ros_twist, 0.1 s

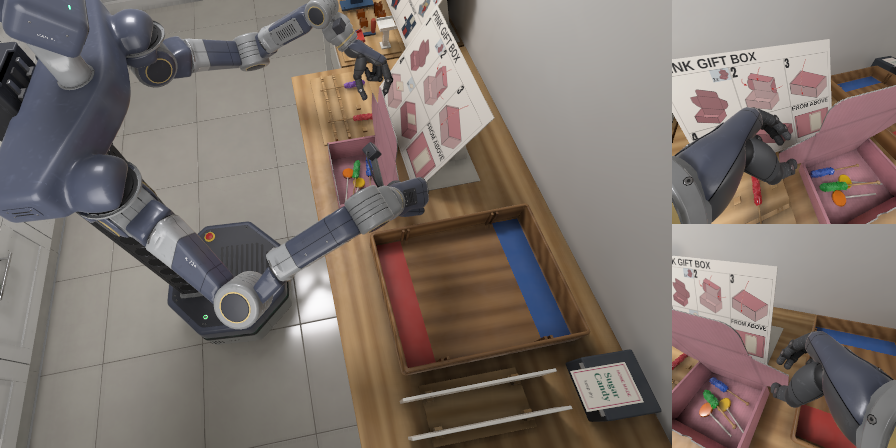R 647 -171 1036, -9 57 -82, 100 8 -5, 29, tips 15 25 124, 24 69 125, 7 69 125, -10 40 66, -21 39 60. L 631 129 1037, -2 -57 -82, -100 -3 4, 30, tips 15 -24 124, 24 -70 125, 6 -69 125, -10 -40 66, -21 -39 59. Base. Camera 493 -647 1798, 0 47 -88, 99 -10 -5

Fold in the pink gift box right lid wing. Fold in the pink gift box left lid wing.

right_twist: {linear: {x: 0.006, y: 0.023, z: -0.033}, angular: {x: 0.00, y: 0.00, z: 0.00}}
right_gripper: {position: 0.029}
right_thumb: {thumb_x: 0.000, thumb_y: 0.000, thumb_z: 0.000}
right_index: {index_x: 0.000, index_y: 0.000, index_z: 0.000}
right_middle: {middle_x: 0.000, middle_y: 0.000, middle_z: 0.000}
right_ring: {ring_x: 0.000, ring_y: 0.000, ring_z: 0.000}
right_little: {little_x: 0.000, little_y: 0.000, little_z: 0.000}
left_twist: {linear: {x: -0.002, y: -0.022, z: -0.030}, angular: {x: 0.00, y: 0.00, z: 0.00}}
left_gripper: {position: 0.031}
left_thumb: {thumb_x: 0.000, thumb_y: 0.000, thumb_z: 0.000}
left_index: {index_x: 0.000, index_y: 0.000, index_z: 0.000}
left_middle: {middle_x: 0.000, middle_y: 0.000, middle_z: 0.000}
left_ring: {ring_x: 0.000, ring_y: 0.000, ring_z: 0.000}
left_little: {little_x: 0.000, little_y: 0.000, little_z: 0.000}
cmd_vel: {linear: {x: 0.000, y: 0.000}, angular: {z: 0.00}}
